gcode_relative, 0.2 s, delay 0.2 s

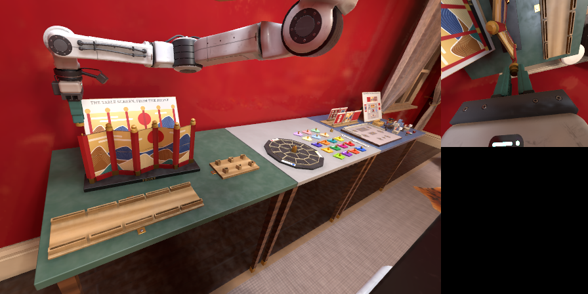R 743 497 278, 0 0 -100, -100 7 0, 18. Base. Camera -22 456 570, 72 -51 -47, -52 -85 13

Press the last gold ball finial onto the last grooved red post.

G91 G1 X-1.0 Y-0.1 Z-8.4 A0.0 B0.0 C0.0 S0.0
